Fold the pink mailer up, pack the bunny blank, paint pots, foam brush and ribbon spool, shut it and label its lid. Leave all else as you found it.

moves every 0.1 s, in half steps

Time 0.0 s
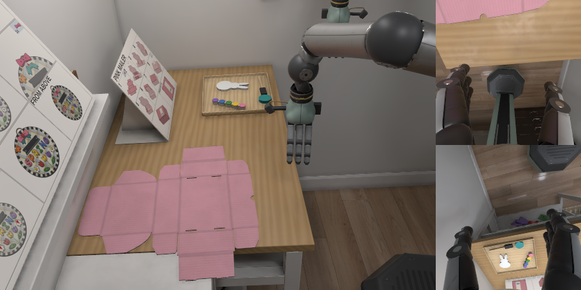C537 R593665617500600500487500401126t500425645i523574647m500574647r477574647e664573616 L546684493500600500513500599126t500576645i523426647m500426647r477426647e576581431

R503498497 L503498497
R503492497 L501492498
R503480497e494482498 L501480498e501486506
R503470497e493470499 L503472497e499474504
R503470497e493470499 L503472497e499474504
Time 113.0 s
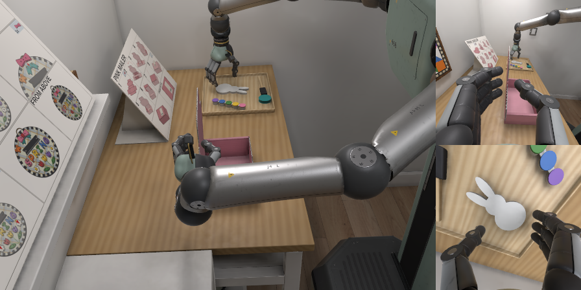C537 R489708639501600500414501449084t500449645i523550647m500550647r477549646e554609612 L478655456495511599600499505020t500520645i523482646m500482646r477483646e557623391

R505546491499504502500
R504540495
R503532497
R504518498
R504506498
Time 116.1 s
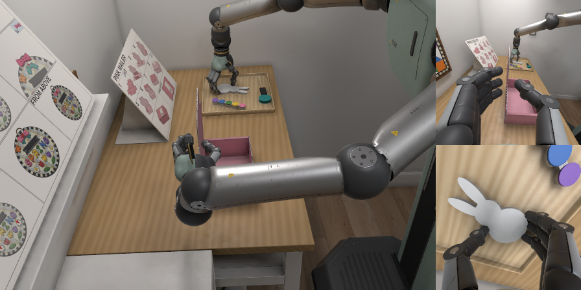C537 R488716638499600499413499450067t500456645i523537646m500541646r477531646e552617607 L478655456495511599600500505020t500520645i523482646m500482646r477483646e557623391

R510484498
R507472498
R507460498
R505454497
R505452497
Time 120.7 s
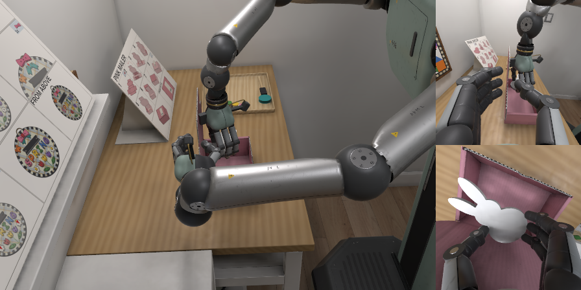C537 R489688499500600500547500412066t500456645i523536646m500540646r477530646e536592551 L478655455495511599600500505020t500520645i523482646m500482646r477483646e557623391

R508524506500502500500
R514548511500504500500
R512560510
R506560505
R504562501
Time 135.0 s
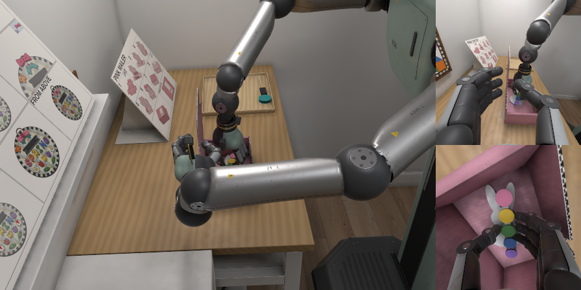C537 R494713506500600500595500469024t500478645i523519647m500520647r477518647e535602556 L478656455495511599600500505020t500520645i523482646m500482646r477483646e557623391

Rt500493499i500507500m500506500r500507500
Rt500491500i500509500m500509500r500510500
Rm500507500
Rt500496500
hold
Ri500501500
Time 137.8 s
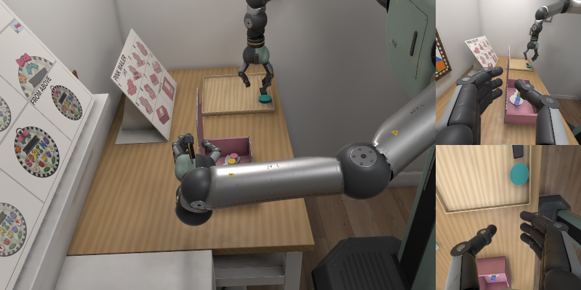C537 R519687591500600500600500499041t500470645i523529647m500529647r477529647e575586630 L478655456495511599600500505020t500520645i523482646m500482646r477483646e557623391

R537498619501482498500
R537502616500484500500
R534514606502488501500
R530528589502490501500
R522546570
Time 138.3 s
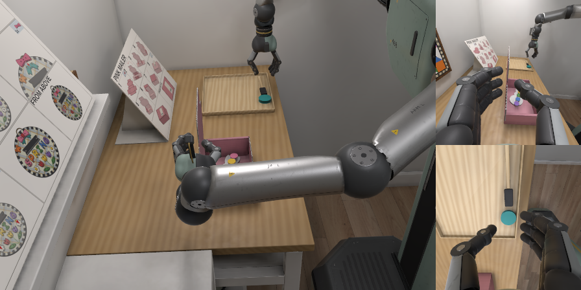C537 R529692623500600500599500512041t500470645i523529647m500529647r477529647e595593641 L478655456495511599600500505020t500520645i523482646m500482646r477483646e557623392

R516554552e511530506
R510534529e503524503
R506510508
hold
hold
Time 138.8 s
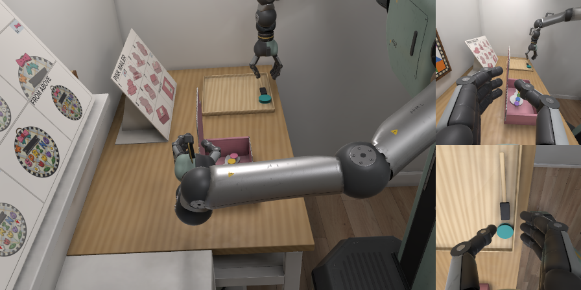C537 R531698629500600500599500512041t500470645i523529647m500529647r477529647e597598642 L478655456495511599600500505020t500520645i523482646m500482646r477483646e557623392

hold
hold
R501498496
hold
hold
hold
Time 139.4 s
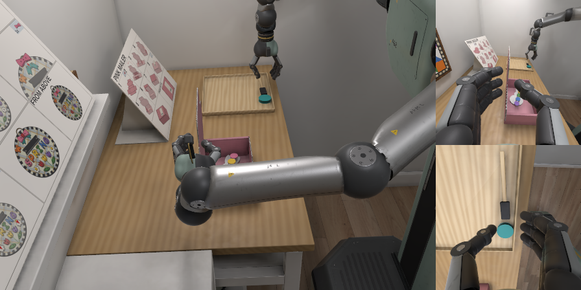C537 R531698628500600500599500512041t500470645i523529647m500529647r477529647e597598642 L478655456495511599600500505020t500520645i523482646m500482646r477483646e557623392

R489512501500504500500
R476528507500508500500
R475534505500510500500e460510488
R479534503500508500500
R490534502
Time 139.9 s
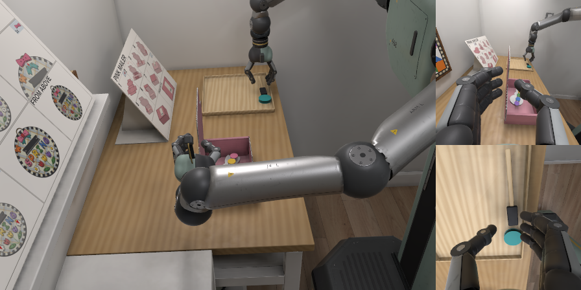C537 R525706629501600500600499506041t500470645i523529647m500529647r477529647e590599640 L478656456495511599600499505020t500520645i523482646m500482646r477483646e557623392

R497530500502502501500
R501518498
R503504500
hold
hold
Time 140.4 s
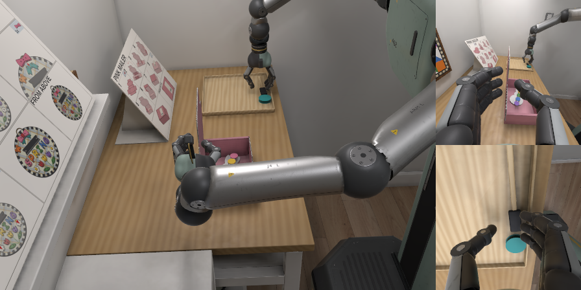C537 R525710630500600501600500505041t500470645i523529647m500529647r477529647e588601639 L478655456495511599600499505020t500520645i523482646m500482646r477483646e557623392

R502506501
R502516504
R502520504
R502518504
R497510500e489510494
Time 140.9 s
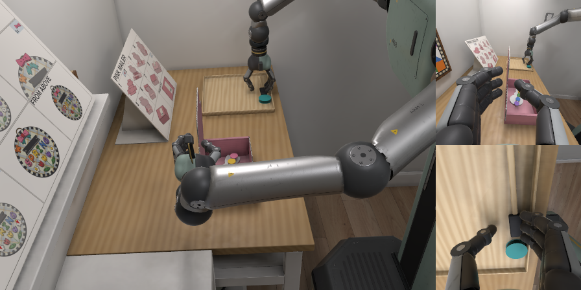C537 R525714631501600500600499505041t500470645i523529647m500529646r477529646e586602638 L478655456495511599600500505020t500520645i523482646m500482646r477483646e557623392

R490508500e487516494
R487508500e485508493
R484508500e485506493
R493508499e494506498
R506510499i500498500r500496501e506506502
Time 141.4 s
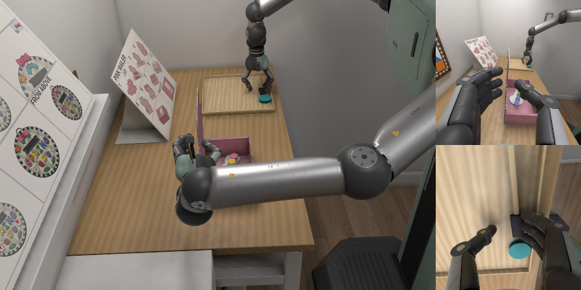C537 R523714631502600501600498505044t500470645i523531647m500531646r477532646e584603637 L478656456495511599600500505020t500520645i523482646m500482646r477483646e557623392

R510516500m500496500e506504502
R509520502i500498500r500496501
Rr500497501
R503520500m500499501
hold
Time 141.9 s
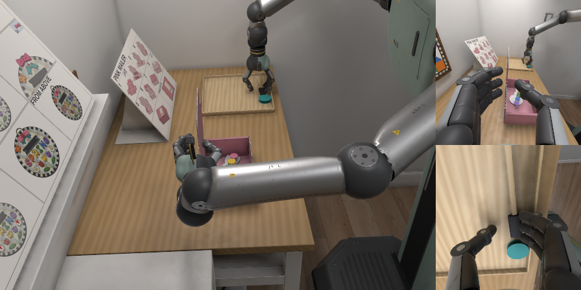C537 R524714631502600500600498505040t500470645i523527646m500528646r477528646e585603637 L478655455495511599600500505020t500520645i523482646m500482646r477483646e557623392

Ri500502501
R502518501r500499502
R502512501m500500502
R500506500i500503501m500501502
R496506499
R490506500i500501500
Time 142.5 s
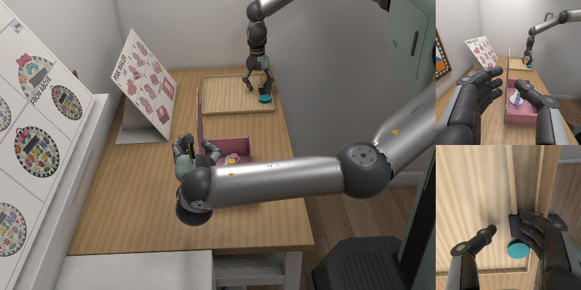C537 R523714631502600500600498505042t500470645i523529647m500529647r477529647e585603637 L478655456495511599600500505020t500520645i523482646m500482646r477483646e557623392

R486508499r500498501
R484506497i500499500
R490498500m500498500
R497490500r500495500
R510490500m500499499r500496499
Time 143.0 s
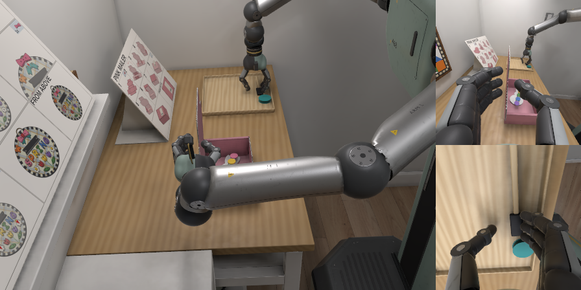C537 R520713630501600501600499505042t500470645i523529647m500529648r477528648e583603637 L477656456495511599600499505020t500520645i523482646m500482646r477483646e557623392

R520494501r500499499
R518504500r500501499
R510512500
R504518498r500502500
R501518498
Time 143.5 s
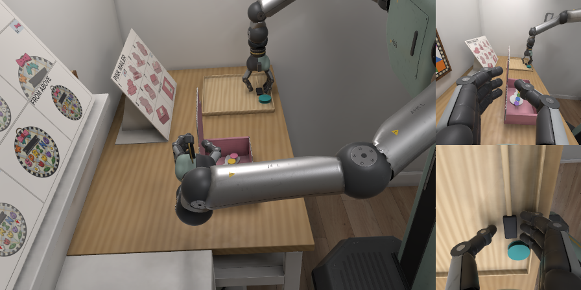C537 R523715631500600501600500505041t500470645i523529647m500529647r477528647e586604638 L478655456495511599600500505020t500520645i523482646m500482646r477483646e557623392

Rr500501500
hold
R503504500t500499500
hold
Rt500501500i500498500m500498500r500498500
Rt500505500i500494500m500495500r500495500
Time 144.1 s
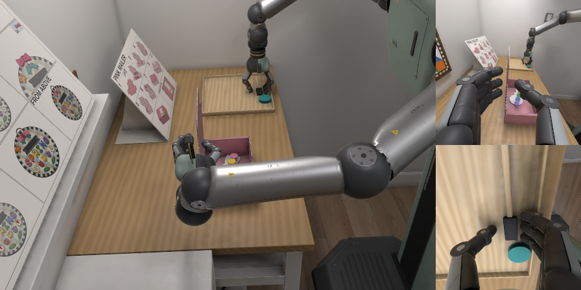C537 R523716631500600501600500505040t500470645i523529647m500528647r477528647e585604638 L478655456495511599600500505020t500520645i523482646m500482646r477483646e557623392

hold
Ri500494500m500495500r500495500
Rt500505500i500494500m500495500r500495500
Rt500505500i500494500m500495500r500495500
Rt500505500i500494500m500495500r500495500
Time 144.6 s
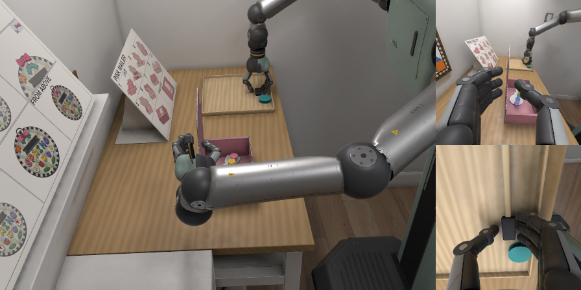C537 R523716631500600501600500505029t500474645i523522647m500521647r477522647e585604638 L478655456495511599600500505020t500520645i523482646m500482646r477483646e557623392

Rt500505500i500494500m500495500r500495500
Rt500505500i500494500m500495500r500495500
Rt500505500i500494500m500495500r500495500
Rt500501500i500494500m500498500r500495500
Ri500499500m500500499r500495500
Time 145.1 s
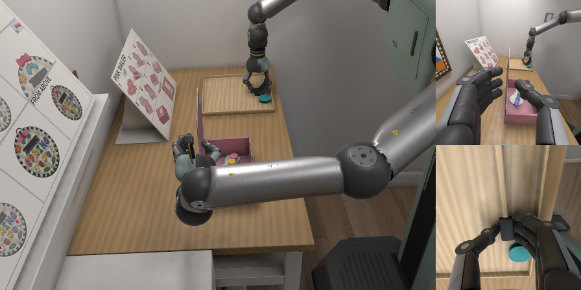C537 R523716631500600501600500505022t500476645i523516647m500516647r477516647e586604638 L478655456495511599600500505020t500520645i523482646m500482646r477483646e557623392

Rt500505498i500498499m500498499r500499499
Rt500509497i500497498m500496499r500498499
R504502501t500513496i500495498m500494499r500497498
R506494499t500512497i500494498
R506484499t500511497m500495498r500496499
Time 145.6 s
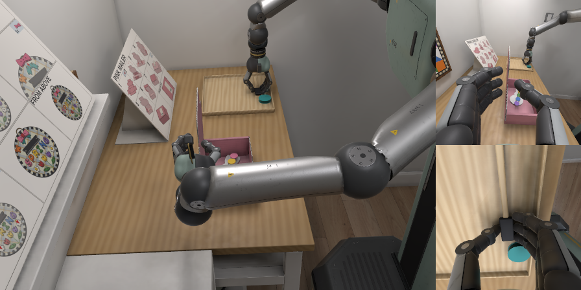C537 R523716631500600501600500505020t500478645i523515647m500516647r477516646e586604638 L478656456495511599600499505020t500520645i523482646m500482646r477483646e557623392

R503468500t500510497m500494498
R501458498
R501456498
R501456498
R501472498
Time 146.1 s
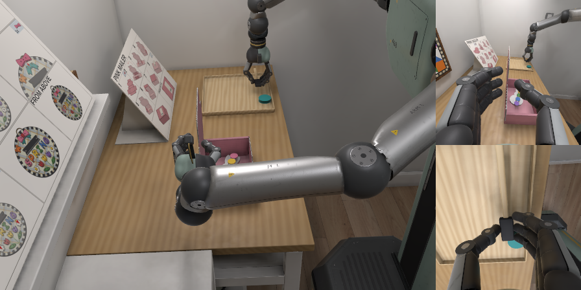C537 R523705631500600501600500505020t500478645i523515647m500516647r477516647e589601639 L478655456495511599600499505020t500520645i523482646m500482646r477483646e557623392

hold
R503498500
hold
R500494490
R491474451500504500500
R480452408500506500500e464480484
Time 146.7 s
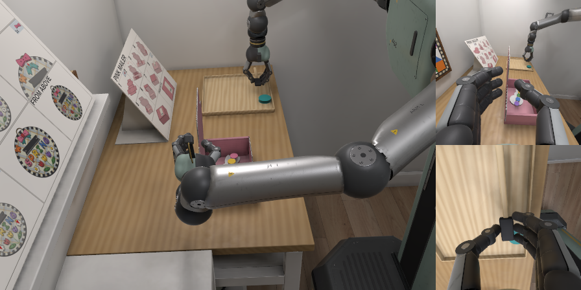C537 R523702627500600500600500504020t500478645i523515647m500516647r477516647e588601639 L478655456495511599600500505020t500520645i523482646m500482646r477483646e557623392

R473448387500508500500e449478476
R473456382500510500500e442484470
R474468377500512500500e434486464
R474474380500512500500e424482450
R473474379500512500500e422470444
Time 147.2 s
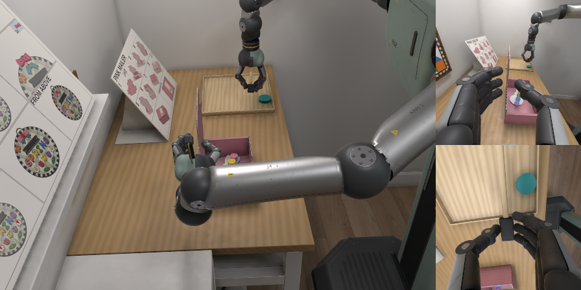C537 R515692597500600501600500495020t500478645i523515647m500516647r477516647e573595630 L478655456495511599600500505020t500520645i523482646m500482646r477483646e557623392

R473476379500512500500e421474435
R474480377498512499500e422472425
R474484377498512499500e424474416
R471486378500512500500e428486412
R471490378499512502500e434498410
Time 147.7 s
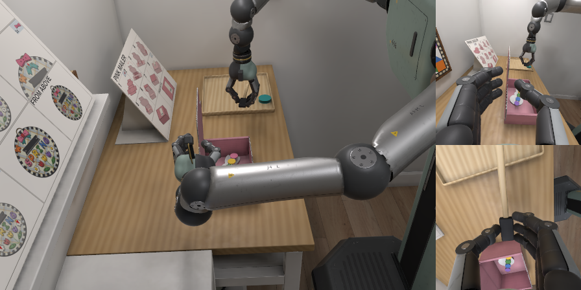C537 R507687560501600501598500483020t500478645i523515647m500516647r477516647e553588610 L478655455495511599600499505020t500520645i523482646m500482646r477483646e557623391

R474496377499512502500e439496401
R474498377500512500500e444488389
R473498385500512500500e454494392
R475500389499510502500e463508397
R477502396499506502500
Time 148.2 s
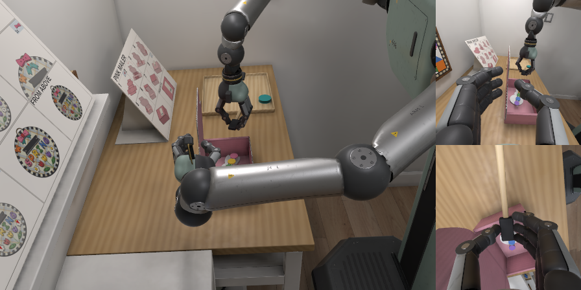C537 R499687526501600501596499472020t500478645i523515647m500516647r477516647e539587581 L478656455495511599600500505020t500520645i523482646m500482646r477483646e557623391

R476500403499504502500
R480502408
R482502412
R481502417
R484502422t500509497m500493497r500495498
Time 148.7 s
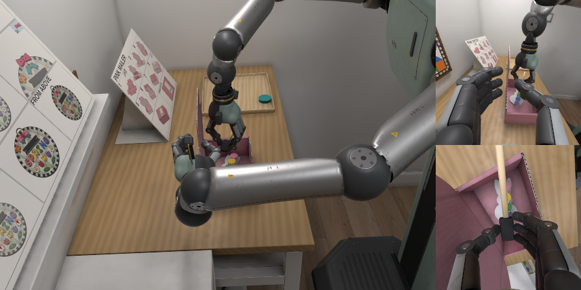C537 R493688503501600500595499470020t500478645i523515647m500516647r477516647e536591555 L478656455495511599600500505020t500520645i523482646m500482646r477483646e557623391

R491500454
R499498486
R502500504499502502500
hold
hold
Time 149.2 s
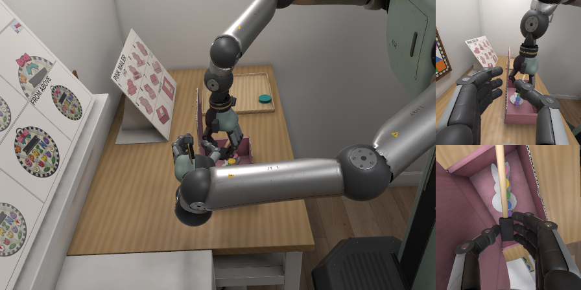C537 R491688494500600500595500469020t500478645i523515647m500516646r477516646e536592549 L478655455495511599600500505020t500520645i523482646m500482646r477483646e557623391

hold
hold
R503498503
R503498505
hold
